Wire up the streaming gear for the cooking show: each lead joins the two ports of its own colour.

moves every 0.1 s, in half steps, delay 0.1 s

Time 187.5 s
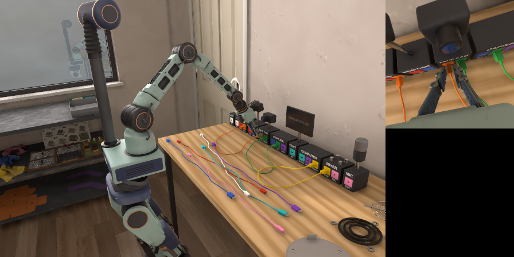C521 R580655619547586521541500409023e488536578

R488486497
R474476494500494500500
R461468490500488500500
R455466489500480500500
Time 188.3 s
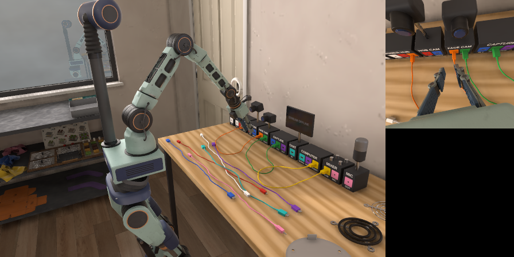C521 R565646616541586531562499421029e484524563

R450488497500464502500
R450492497500464502500
R448496499500464502500
R448500499500464502500
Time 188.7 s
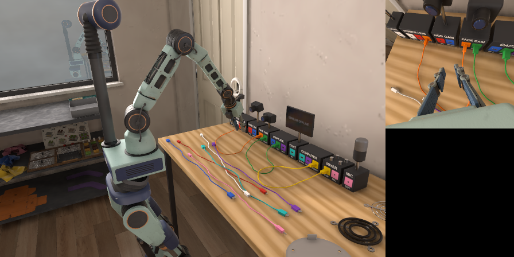C521 R554644615531586541581499441029e486521548

R450502499500466502500
R450504499500466500500e507504457
R448506501500466500500e510506461
R450508501502466502500e514510463
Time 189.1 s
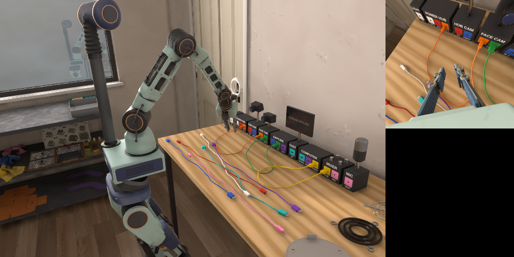C521 R543644615519586547593499464029e487521538

R450512501500464502500e516514467
R450514501500464500500e518516471
R448518501500464500500e520518475
R452522501500466500500e523520479
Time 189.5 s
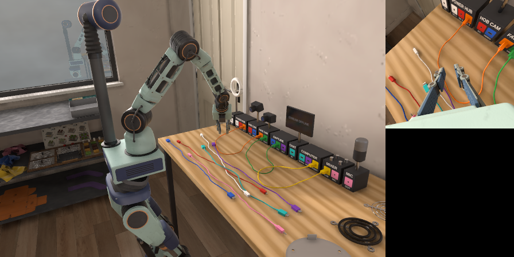C521 R531647615506586550599499490029e490523531

R456526501500466502500e527526484
R462530502500468502500
R470534502500474500500
R480528501500482500500
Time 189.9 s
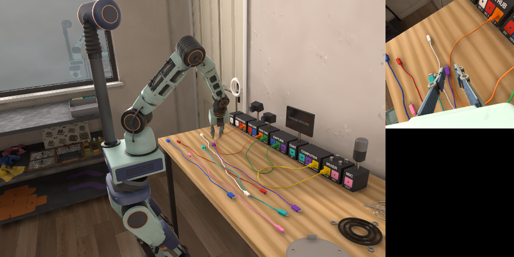C521 R522653615493586550599500515029e496528527

R488520499
R496512498500498500500
hold
hold
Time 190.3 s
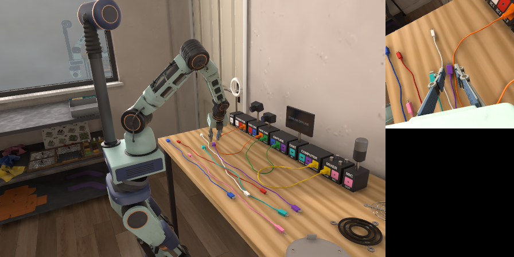C521 R520657615490586550598500521029e499532527

hold
R498506500498504500496
R496514502498510500500
R494522502500516500500
R494526502500518500500
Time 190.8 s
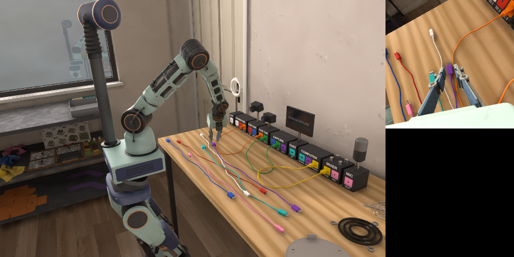C521 R520658615492587549599500517025e499532528

R498520500500512500500
R498512502
R500504500498502500500
R500500500
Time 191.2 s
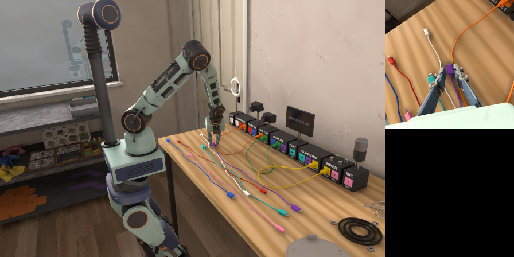C521 R519662616496587550600500508025e501533530

R500500500500500500500
R500500500500500500475
R500500500
hold
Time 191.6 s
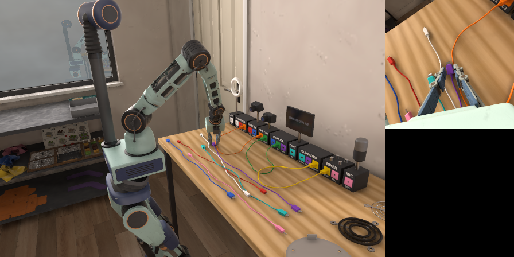C521 R519663616496587549600500508024e500532531

hold
hold
hold
hold
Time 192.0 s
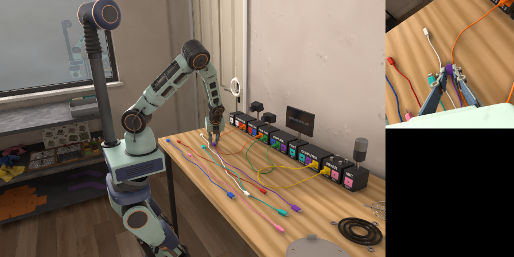C521 R519663616496587549600500508018e500532531

hold
R504488496500502500500
R511472491500506500500
R523456483500516500500
R536446474500524500500
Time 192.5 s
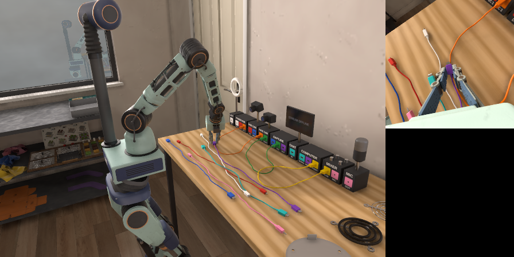C521 R520660615497587549600500505018e498530530

R550448463500530500500
R559458454502534500500
R565468452502536500500
R569472450500538500500
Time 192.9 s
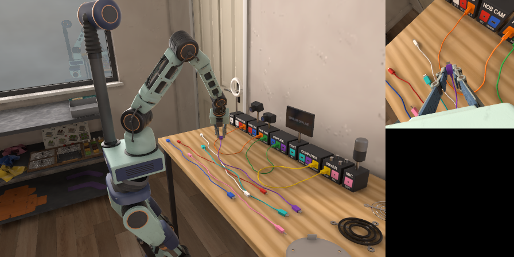C521 R530649607508587549599500483018e489523526

R571478449498538500500
R573484451500536500500
R573490451500536500500
R575492449498536498500
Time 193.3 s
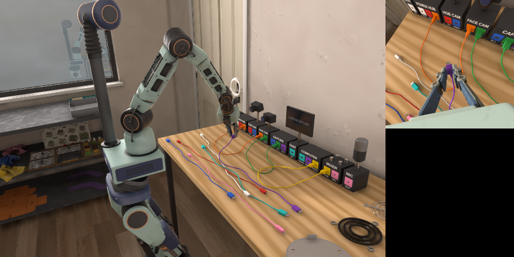C521 R546644597521587545590501456018e485520525

R575496453498536498500
R575500453500538500500
R577506455500538500500
R577510457500538498500
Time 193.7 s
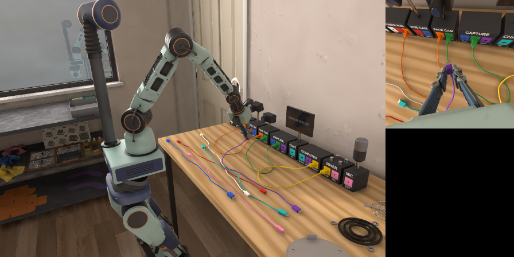C521 R563643586533587537574500433018e486520529

R578516461498536498500
R578520465498536500500
R574528473498532500500
R569532482500526498500
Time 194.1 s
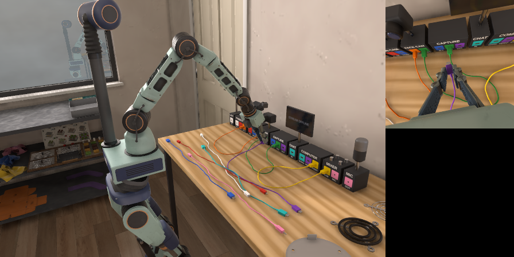C521 R580646577541587526553500415018e492524538

R558534490500516498500
R542532497500508498500
R526524502
R514514501
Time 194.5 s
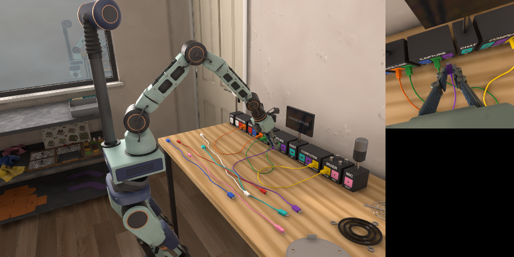C521 R593653575545587521541500409018e500532544

hold
R500502500
hold
hold
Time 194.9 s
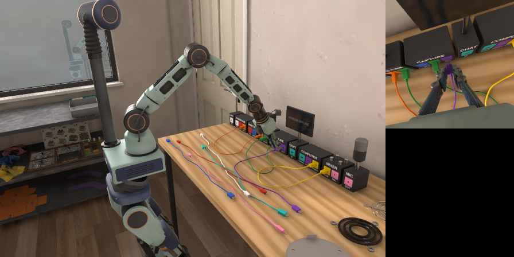C521 R595655575546587520541500409018e501534544

R504500506
R511500509498500500500
R515500509
R514500507
R512500503
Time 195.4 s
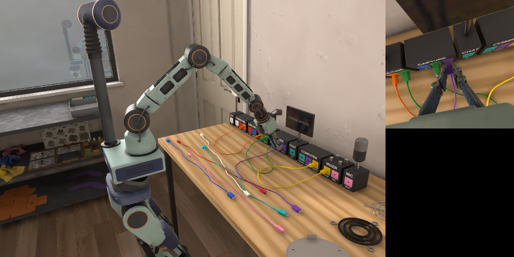C521 R597655577545587520541499409018e502535547

R514502505
R512502507
hold
hold
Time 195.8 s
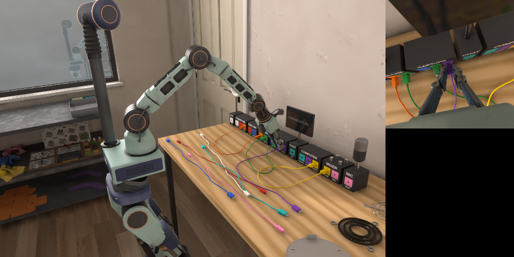C521 R598655577545587519541499409018e503537548

R516500507
R521500511
R525500512
R525500512
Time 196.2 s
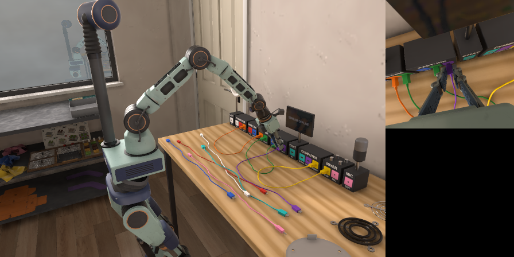C521 R599655577544588519541499409018e503537548

R525500512
R519502509
R508500503
R500500500
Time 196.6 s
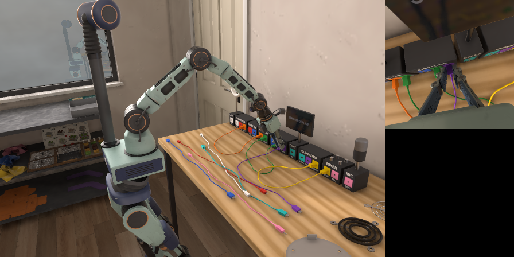C521 R600655578543588519541499409018e504538549

R496500498
R494500498
R494500498
hold
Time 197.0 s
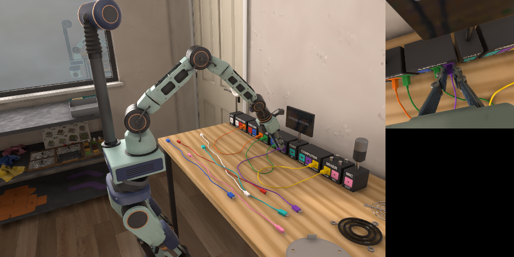C521 R600655578546587520541499409018e503537548

hold
R494500498500500502511
hold
hold
hold
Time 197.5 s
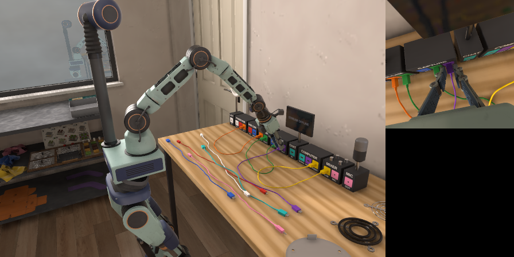C521 R599655578545587520541499409028e503537547

R496494494
R489484487500502500500
R480474469500506500500
R473466450500514500500
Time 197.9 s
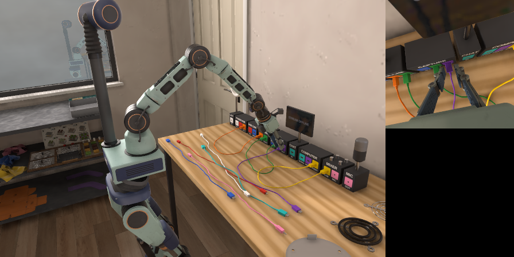C521 R598654576545587520541499409029e502535546

R469464430500524500500
R471470420500530500500
R476478413500534502500
R482484407500538502500
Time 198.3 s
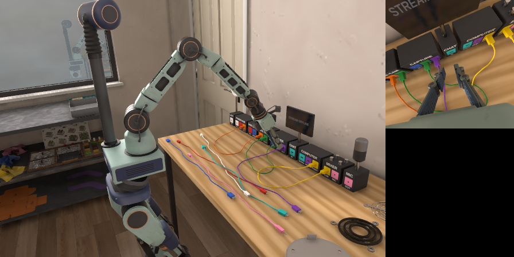C521 R592646562549587512525499403029e494526545

R484490407500538500500
R486494407498538500500
R486498407498536502500
R488498407498536502500
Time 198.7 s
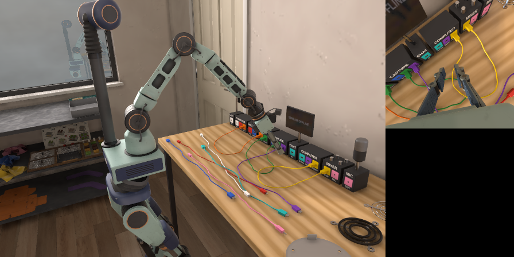C521 R588644542550587498497500400029e489523546

R490500404500538500500
R490504404500538500500e511514521
R490506404498536500500e517518521
R492506406498536500500
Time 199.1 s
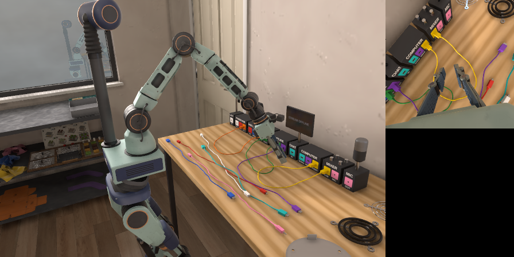C521 R586644520547587485469500405029e490524549

R492510404498538500500
R494512406498538500500
R492514408500538500500
R494514406500536500500
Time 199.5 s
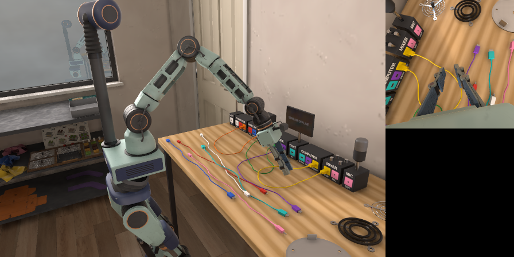C521 R585645500541587472444499417029e496530551

R494520408498536500500
R494526410498538500500
R495530420500534500500
R496532430500526498500
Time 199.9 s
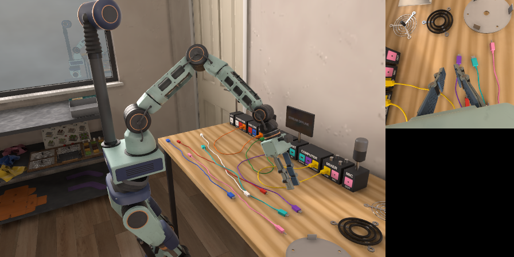C521 R584650479531587461423499436029e505540550

R497528450498518498500
R498520474498510500500
R499512492
hold
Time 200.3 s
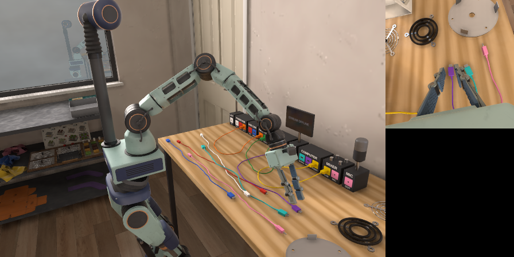C521 R583656468525587457414499449029e511548548

R500500500
hold
hold
R500508504500508500500
R500516506500516498500
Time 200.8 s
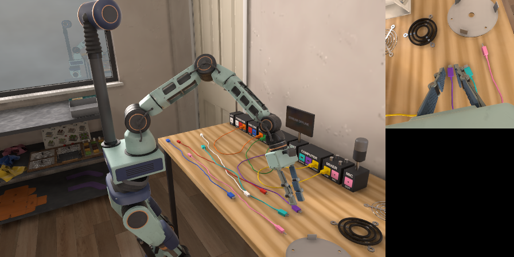C521 R583656468525587457414499449029e511548547

R501526508500518498500
R498534506502516500500
R500530504
R500520502500502500500
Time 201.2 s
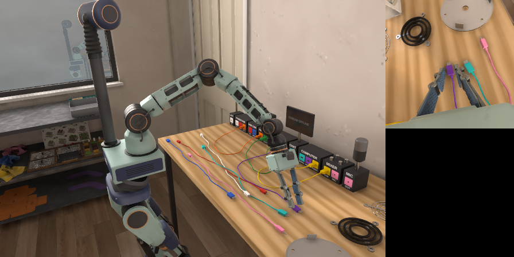C521 R583661469520587455409500460029e514555552

R500508500
R500504500
hold
R500504500500500500471
hold
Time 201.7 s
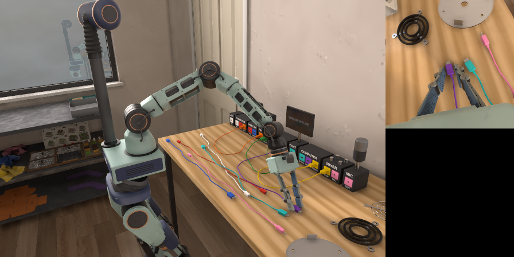C521 R583663469520587454408500461029e515557552

hold
hold
hold
hold
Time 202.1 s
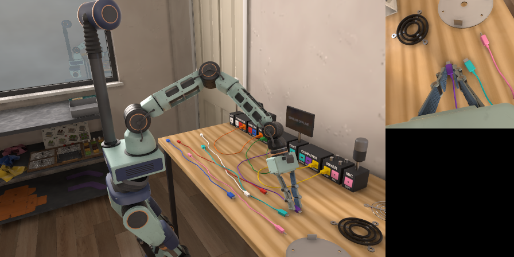C521 R583664469520587454408500461018e515557552

hold
hold
R502492504500498500500
R503478508500494500500
R503462514500484500500
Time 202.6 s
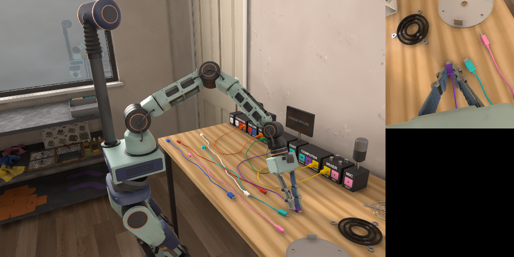C521 R583663470520587454408500460018e515556552

R505452522500476500500
R510452531500470500500
R513460539500466500500
R513466543500466500500
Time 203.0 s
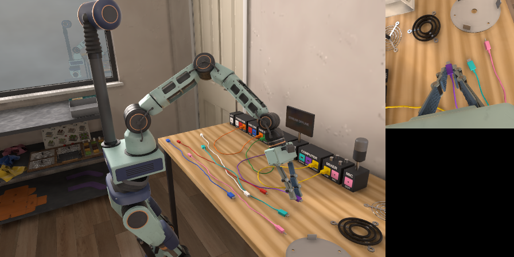C521 R585654475528587458416500445018e509546551

R513470547500464500500
R515476551500464500500
R515480553502464500500
R515484553502464500500
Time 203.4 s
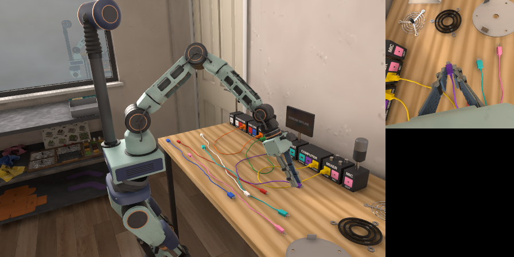C521 R587647485538586467434500425018e502535547

R518486555500464500500
R518490555500466500500
R520492555500464500500
R520494555502464500500
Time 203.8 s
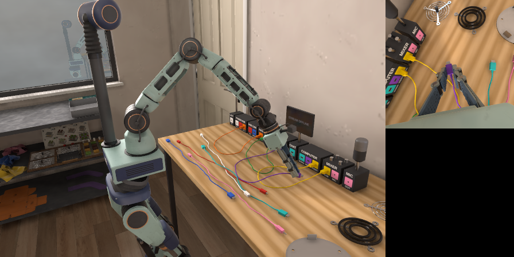C521 R591645497545586478456500410018e497529541

R519498553502464500500
R522500555502464498500
R522502555502464498500
R522504555500464500500
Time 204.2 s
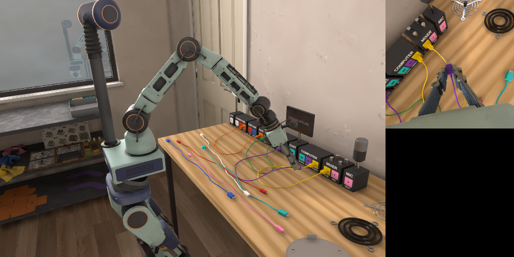C521 R595644509550586491482500402018e495527533

R523508553500464500500
R525510550500464500500
R525512550502464500500
R527518548502464500500
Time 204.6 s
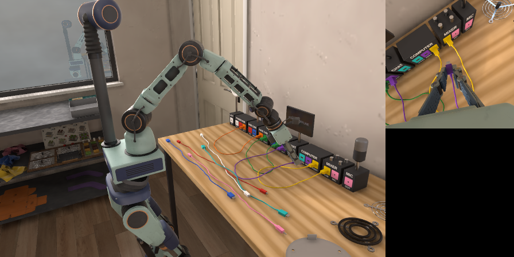C521 R600646521550586505510500401018e497530526

R529520546502466498500
R529524542502470498500
R530528538500476498500
R530530530500486500500
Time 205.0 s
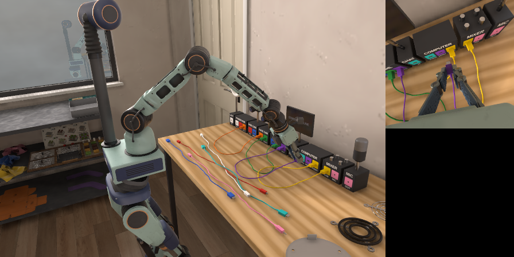C521 R606650531547586518535500406018e502537519

R528528524
R517520515
R508512507500500498500
R504506504
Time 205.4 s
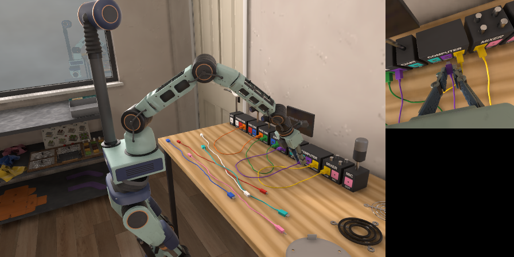C521 R612656537546586521541501409018e508544520

hold
R500500500
hold
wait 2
R506500502498500500500
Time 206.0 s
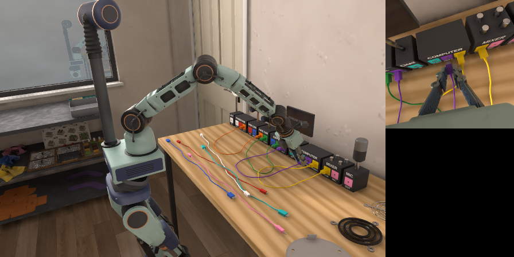C521 R612657537546586521541500409018e508545520

R510502503
R512502505498500502500
R512500505
R510498505
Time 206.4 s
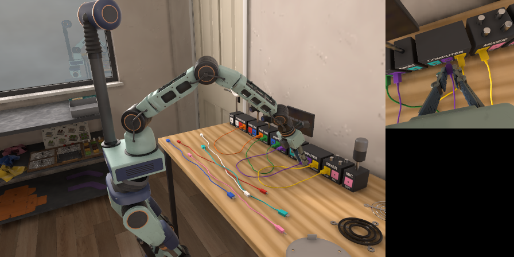C521 R614657538545587520541500409018e510546522

R510500503
R510500505
R512500507
hold
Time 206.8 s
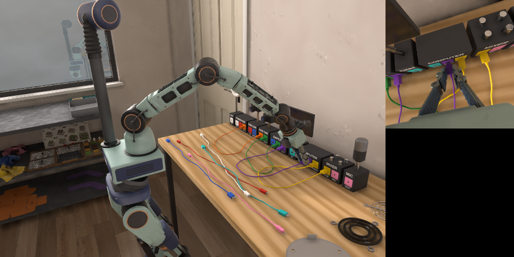C521 R616657539545587520541500409018e511547523

R510502503
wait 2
R516502507
R523502509
R527502510
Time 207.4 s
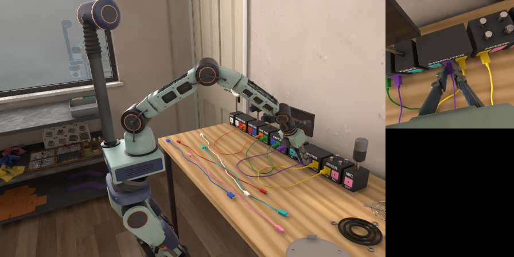C521 R616657539545587520541500409018e511548524

R527502510
R527502510
R525502510
R512502505
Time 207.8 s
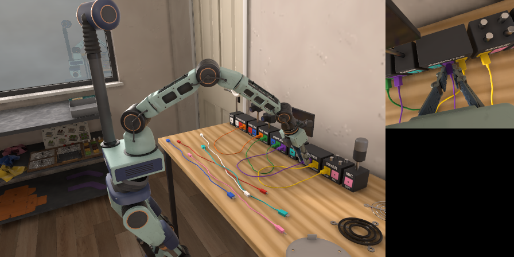C521 R617657539544588520541500409018e512549525

R502502500
R498502498
R494502498500500498500
R494500498
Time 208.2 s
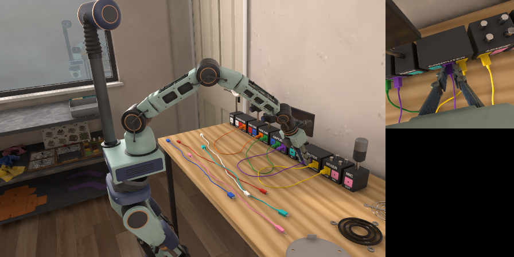C521 R617657540546587520541499409018e511548524

hold
hold
R494500498500500502511
hold
hold
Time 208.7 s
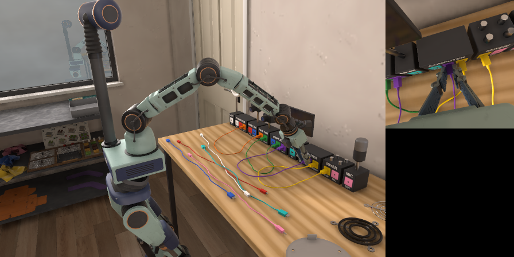C521 R617657540546586520541499409019e511548523

hold
R496496496
R487486489500502500500
R472472476500506500500
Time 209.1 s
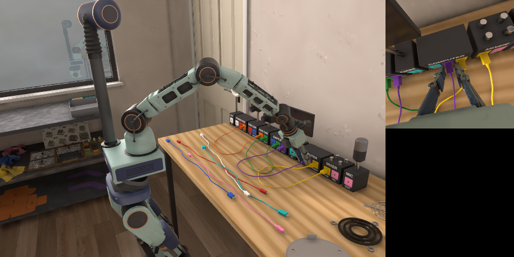C521 R616657539545587520541499409029e511547523

R457462459500514500500
R448460443500524500500
R446466433500532500500
R447476427500536502500
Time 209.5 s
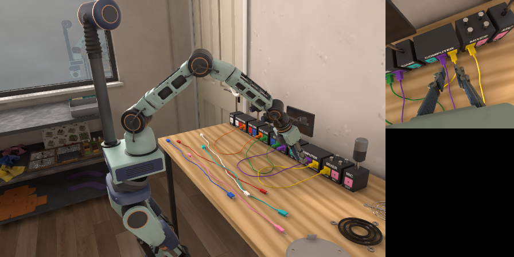C521 R608649530548586515531499405029e503537521

R449484423500536502500
R449488419500536502500
R451494419500536502500
R453498419500538500500
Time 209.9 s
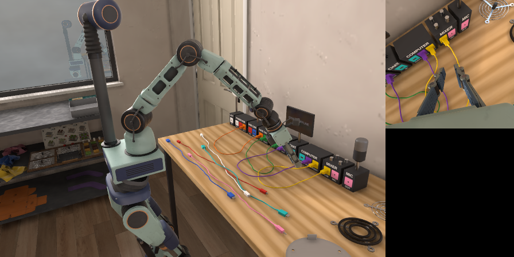C521 R596645513550587502504500400029e495528523

R451502419498538500500
R451502417498538502500
R453506417500538502500
R457510417500536500500
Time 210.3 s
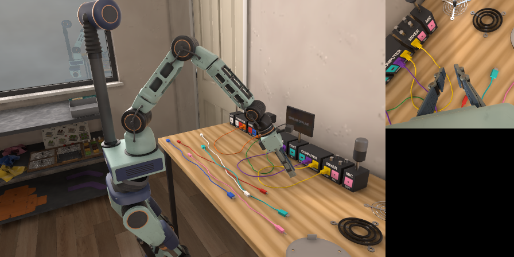C521 R586645495549587487475500403029e491524525

R454516415500536500500
R457520419498538502500
R457526421498538502500
R461532428500534500500
